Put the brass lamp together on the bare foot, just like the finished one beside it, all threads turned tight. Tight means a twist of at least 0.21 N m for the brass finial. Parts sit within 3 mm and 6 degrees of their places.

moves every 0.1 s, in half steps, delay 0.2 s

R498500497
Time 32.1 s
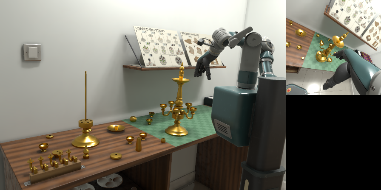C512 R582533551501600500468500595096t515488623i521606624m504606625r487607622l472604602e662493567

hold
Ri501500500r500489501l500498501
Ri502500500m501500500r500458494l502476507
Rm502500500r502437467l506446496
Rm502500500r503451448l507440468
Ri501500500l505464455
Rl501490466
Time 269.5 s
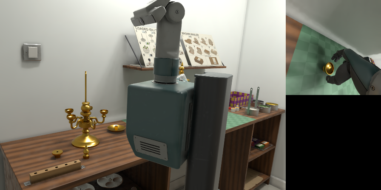C512 R520621639525597504483500599057t515511624i524583625m507583625r490540566l479539559e551545544

R501508494t501512499i500493500m500493499r500500498l500500498
Rt500503500i500498500m500498500r500500501l500499500
Rt500496500i500501500r500500501l500500501
Rt499497500i500497500m500501500
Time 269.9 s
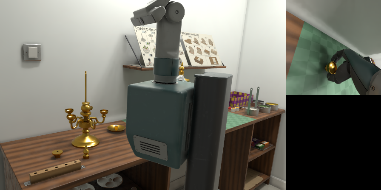C512 R520625639526596504483500599042t515520624i524576625m507577625r490540565l479539558e550546544

Rt500499500i500495500
Rt500500501
Rt500499500i500495500
Ri500495500
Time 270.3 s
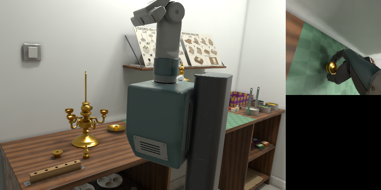C512 R520625639526596505483500599045t515517624i524574625m507578625r490540566l479539560e550547544

Ri500495500
Rt500501500i499500500
Rt501510499i499497499m500497500r500500499l500500499
Rt501518497i499493498m499493498r500500497l500500497
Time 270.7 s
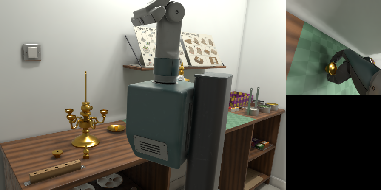C512 R520624639526596505483500599044t515515624i524569626m507578625r490540566l479539560e550547544

Rt502522496i499489497m499490498l501500497
R502494496t502519496i499487497r500500497
R501486494t502520496i498485497m500492499r500500497l501501498
R501474494m500492498r500500497l500500498
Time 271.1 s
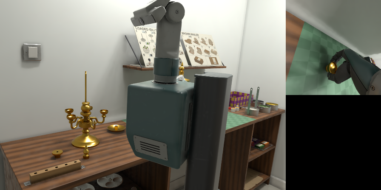C512 R520625639526596505483500599037t515520624i524570625m506574624r490540563l479539557e550547544

R501462494t501514498i499489498m500496499r500500497l500500498
R503454495r500500497l500500498
R501460494t502517497i499489497m500495499l500501498
R501472494t503519496i498488497m500494499r500501498l500501498
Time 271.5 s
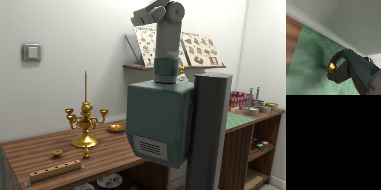C512 R520619639526596505483500599037t514519624i524569626m506573625r490540560l479540554e552545544

R502484496t503522495i498487496m500493498l500501498
R502488496r499501498
Rr499501499l500501499
hold
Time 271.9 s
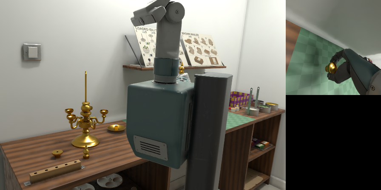C512 R520614639526596504483500599037t514519624i524569626m506573625r490541557l478541552e554543544

Rr500502499
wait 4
R501496494
hold
R501496494
hold
hold
R491486476500498500500
R480476455500494500500
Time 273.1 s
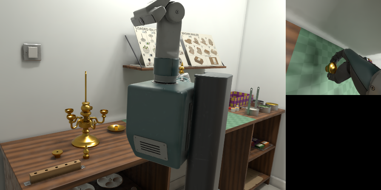C512 R520614639526596505483500599037t514519624i524569625m506573625r490543556l478542551e554543544

R467464432500494500500
R459460415500494500500
R452460406500492500500
R450460404500492500500
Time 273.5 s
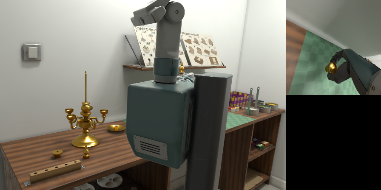C512 R516610631526596505481500598037t514519624i524569625m506573625r490543556l478542551e561542542

R452460406498492501500
R452460406497492500500
R452462406499492498500
R449464405499492498500
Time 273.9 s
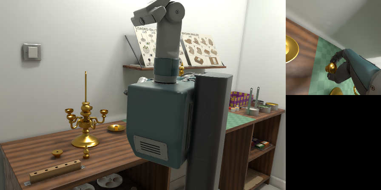C512 R506602612525597507475499597037t514519624i524569625m506573625r490543556l478542551e570541539

R449464405498492501500
R450464404498490501500
R450464404499488498500t504522495
R449464405499488498500
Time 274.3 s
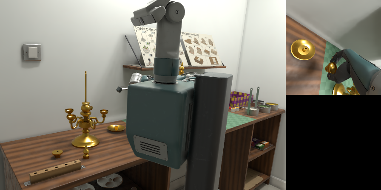C512 R495594593524597509470499595036t514519624i524569625m506573625r490543556l478542551e570541539

R446466405500488500500
R446468405500488500500e463470508
R444472406497488500500e455462510
R441472409498488501500
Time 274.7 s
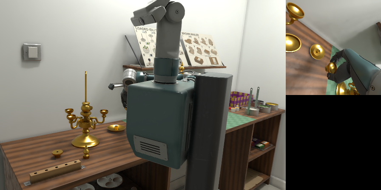C512 R484587574523597511462499592037t515519624i524569625m506573625r490543556l478542551e566539540

R440478410500486500500
R437480410500484500500
R432484411500484500500
R429490416500484500500e420468502
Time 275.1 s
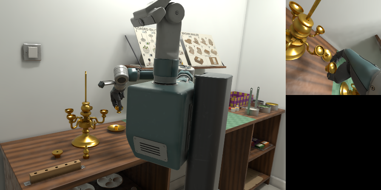C512 R471582555522597513453499588037t515519624i524569625m506573624r490543556l478542551e555532543

R430500423498482501500e421472496
R434506432498484501500
R452512451498486501500
R471510472500490500500
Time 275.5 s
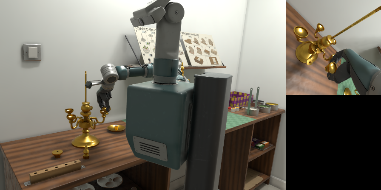C512 R456580539520597516443498582037t515519624i524569625m506573624r490543556l478542551e537526543

R487508487500494500500
R494504492
R499502496
hold
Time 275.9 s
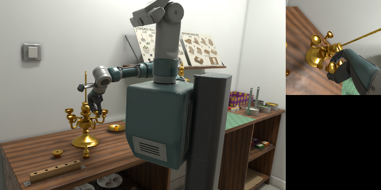C512 R449582532519597517437499577037t515519624i524569625m506573624r490543556l478542551e529525543

Rt502522495
hold
hold
hold
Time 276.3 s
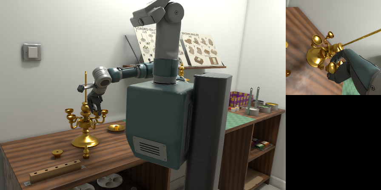C512 R448583532519597517436499577037t515519624i524569625m506573624r490543556l478542551e529526543

hold
R502498499
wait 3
R493502488501500502500
R486504478504500505500
R486504478505500503500
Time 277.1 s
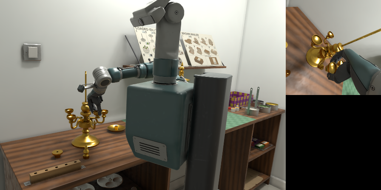C512 R449583532519597517436499577037t515519624i524569625m506573624r490543556l478542551e529526543

R490502485
R495502491
R498500494501500502500
R500504497
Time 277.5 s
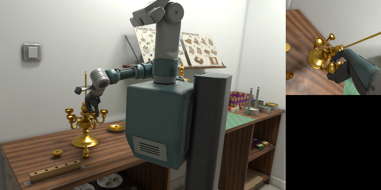C512 R446584529517597519436496577036t515519624i524569625m506573624r490543556l478542551e525526542

R503508500
R502508503
R501506502
R500506497
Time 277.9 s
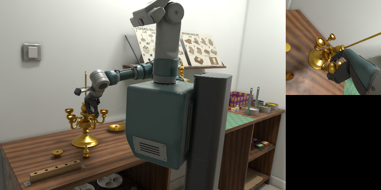C512 R446585529516597520436495577036t515519624i524569625m506573624r490543556l478542551e525526542

R501506494
hold
Rt501522494
hold
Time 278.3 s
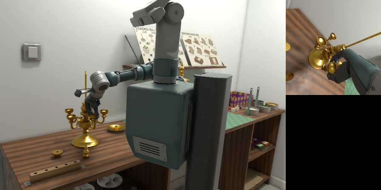C512 R446586529516597520437495577036t515519624i524569625m506573624r490543556l478542551e525527542

hold
hold
R499504498t503521495
R497510500
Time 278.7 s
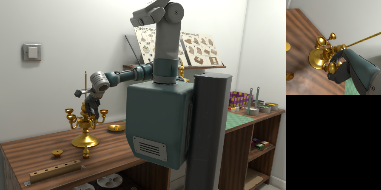C512 R446587529516597520436495577036t514520624i524569625m506573625r490543556l478542551e525527542

R497508500
R499502498
hold
hold
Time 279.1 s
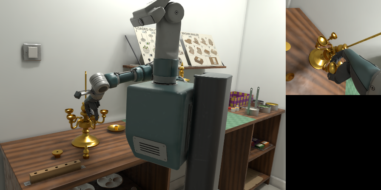C512 R445588529516597520436495577036t514520624i524569625m506573625r490543556l478542551e524528542

Rt502511498i499493498m500497499
R502498499t500501500i500500501m500499500
Rt500499500i500501500m500501500
Rt500499500i500502500m500502500
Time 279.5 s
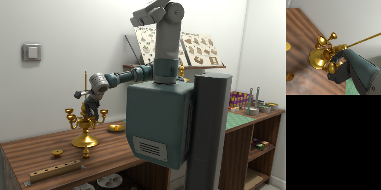C512 R445588529516597520436495577037t514519624i524569625m506573625r490543556l478542551e524528542

Rt500499500i500502500m500503500
Rt500498500i500503500m500503500
Rt501493500i500511500m500508500r500499504l501498502
Rt501493500i500511499m500508500l501497503
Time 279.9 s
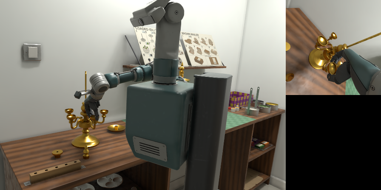C512 R445588529516597520436495577043t514516624i524571626m506576625r490543556l478542551e524528542

Rt501496500m500505500r500497504l500498505
Ri499503500r500499505l500499504
Rr500499505
Rr500500504l501500502
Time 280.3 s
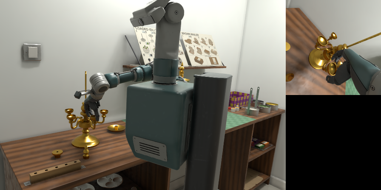C512 R445588530516597520436495577058t515510624i524583625m506583625r490540561l478539555e524528542

hold
R500498497l500500502
R500496497r500500501
R501492494e502490499
R502482493
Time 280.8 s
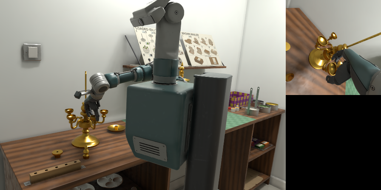C512 R445588530516597520436495577059t515510624i524583626m506583625r490540565l479539558e524528542

R504470492
R504472492
R502484493
hold
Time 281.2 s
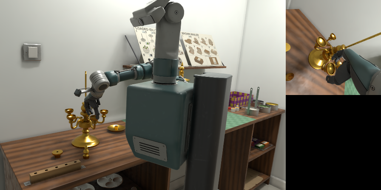C512 R446585529516597520436495577059t515510624i524583626m506583625r490540566l478539559e525526542

hold
hold
Rt500498501i499504501m500495499
Rt500491501i497511501m499480490
Rt500484500i494517499m499467472
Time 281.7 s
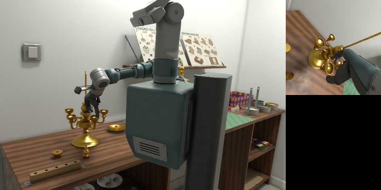C512 R446583528516597520436495577059t515510624i523584626m506583625r490540566l478539559e525525542

Rt501482498i494516497m500469459
Rt500487498i495510498m502484465
Ri497505499m501494480
Rm500499492
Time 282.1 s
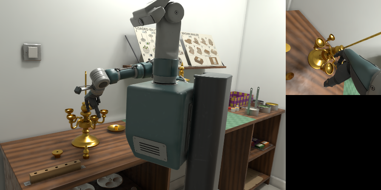C512 R446583528516597520436495577068t515492624i517603624m506546588r490540566l478539559e525525542

hold
R503496498t500507502i500498501
R514484499497498502500t500513501i500494501
R531474501492496509500t500515501i500489501
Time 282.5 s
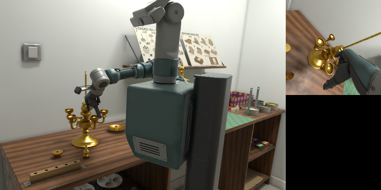C512 R446583528516597520436495577071t515488623i515604624m506544575r490540566l478539559e525525542

R557484514487492515500t500511500i500487500
R579506529482490519500t500511500i500489500
R591530538478490520500t500512500i500489500
R591544538476488521500t500511500i500488500
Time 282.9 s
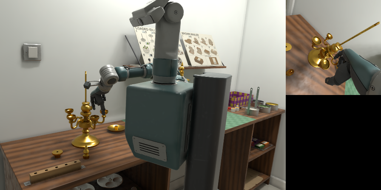C512 R454580530508599513434495575048t515505625i515590625m506544575r490540566l478539559e537527543

R589550532477488523500t500504500i500495500m500500499r500500499
R589552526474488523500t500499500r499500500
R593550521474488523500i500499500r499500500e647558412
R596548519473488521500t501507499i501490499m500500499r500500499e632556402
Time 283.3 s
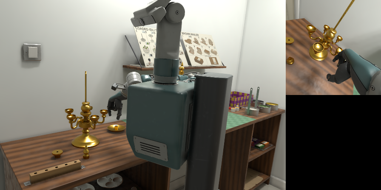C512 R472590537492600496428497569032t515515625i515579625m506544574r490540566l478539559e572541538

R600542513473490521500t500501500i500498500m500499500r501500500
R600538508475490520500t500504500i500497500
R598536502478490517500t500499500i500503500m500500501e574528404
R586534499480490513500i500501500e552530421
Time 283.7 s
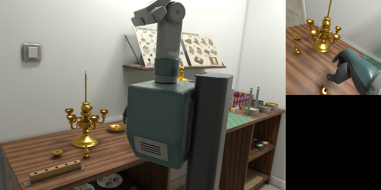C512 R492600540478594475423499564027t515517624i516575625m506543574r490540566l478539559e600552519

R558528496485492510500e528530448
R529524495489494506500e513516475
R509516495e504508492
R500510497497498500500t500501500
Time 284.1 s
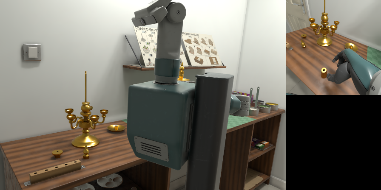C512 R508606539471588462419499559028t515517624i515576625m506544575r490540566l478539559e611558502

R498502497
R498500497500500500500
hold
hold
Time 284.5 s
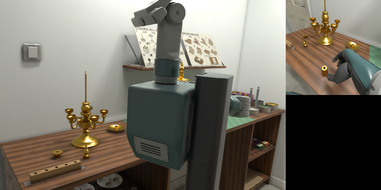C512 R508608539471587459419500558028t515517624i515576625m506544575r490540566l478539559e611559501

hold
hold
R497500500
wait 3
R485508481
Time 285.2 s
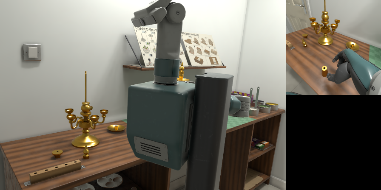C512 R508608539471587460419500558028t515517624i515576625m506544575r490540566l478539559e611559501

R476520466
R476536466
R481546476t500503500i500498500
R490550487t500505500i500495500e492510509
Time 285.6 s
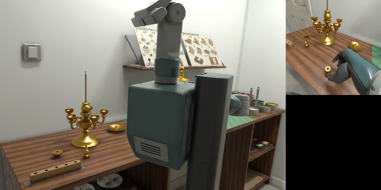C512 R505611535471587460419500558028t515517624i515576625m506544575r490540566l478539559e611558502

R496546495e492514506
R499532498t500502500i500498500e497504505
R499516498500500500500t501510498i501490498m500500498r500500499l501501499e497500505
R499506498t500502500i500498500m500500499r499500500l501500500
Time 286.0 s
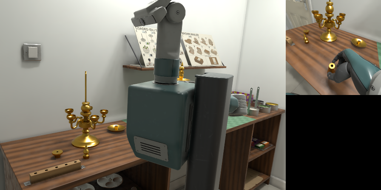C512 R503621532471587460419500558021t515522624i516572625m506544575r490540566l478539559e610559504

Rt500509498i500491498m500500498r500500499l500500499
Rt499497501i499504501m500500501r500500501l500500501
Ri499501501
Rt500506499i500495499m500500501r499500500
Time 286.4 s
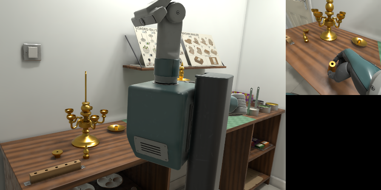C512 R503622533471587459419500558013t516527624i516566624m506544573r490540565l479539559e609559505

Rt501519495i502482495m500500497r500500497l500500498
Rt503526491i504476491l501500497
R499496498t502524492m500500497r500500497
R499488498m500500497r500500497l501501497
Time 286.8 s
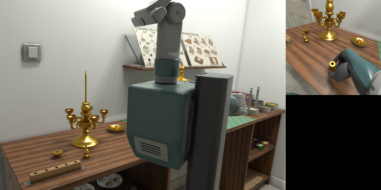C512 R503622533471587459419500558011t515528624i515564624m506544572r490540564l479539558e609559505

R499476498m500500497r500500497
R499462496t504523493m500500497r500500497l500500498
R499456496m500500497r500500497l500500498
R499460498
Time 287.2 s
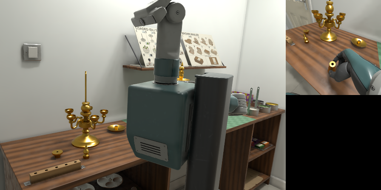C512 R503619533471587459419500558010t513529624i517564625m506544568r490540561l479540555e609558505

R500470500t505523492m500500497r500501498l500501498
R499482498
R499490498
R499494498t505523492m500501499r500501499l500501499
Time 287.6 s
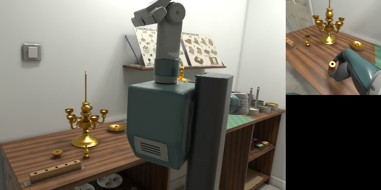C512 R503612533471587460419500558010t514529624i517565625m506544565r490541558l479541552e611557503

R499496498e502508496
hold
Rt505523492m500501499r499501499
R498494497
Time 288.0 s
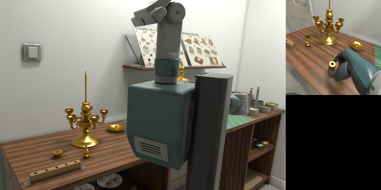C512 R503611533471587460419500558011t514529624i517565625m506545563r490541557l478542551e611557503

R492476499500506500500
R484454502500514500500
R467430506499520498500e489492519
R449416510499522498500
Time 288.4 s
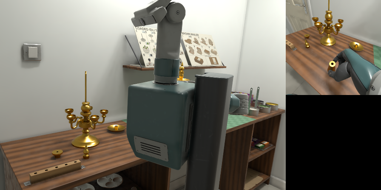C512 R502608533470587460420500561011t515529624i517565625m506545562r490542556l478542551e611557503

R436410512500524500500
R434412513500524500500
R433412512497522500500e447484565
R434412513497522500500e444484564
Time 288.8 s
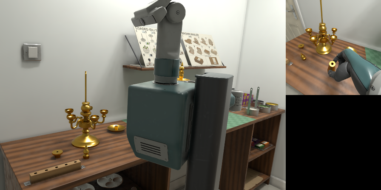C512 R491592536464587466432500573011t515529624i517565625m506545562r490542556l478542551e607554510

R436410512500522500500e435480563
R439410513500520500500
R439408513500520500500
R439408513500520500500t505523492i502478492r500501499
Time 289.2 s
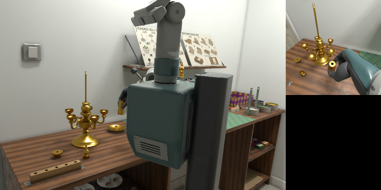C512 R478573540460587471444501583011t515529624i517565625m506545562r490542556l478542551e594550524

R439410513499520498500
R439410513497520500500
R439408513498520501500
R440410514500520500500
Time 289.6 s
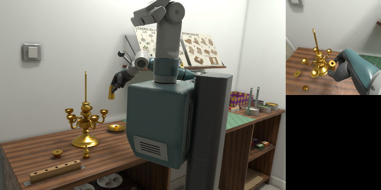C512 R464555544457587477457503590011t517529624i515565625m506545562r490543556l478542551e577541536

R439410513500520500500
R437412511500522500500e413440509
R437418511500520500500e417440501
R442426510500518500500e422444495
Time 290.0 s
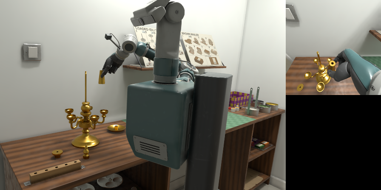C512 R451536547454587482471503595011t518529624i515564625m506545562r490543556l478542551e558530542

R455446505500514500500
R470466501501510502500t501523492
R484484500
R493492498
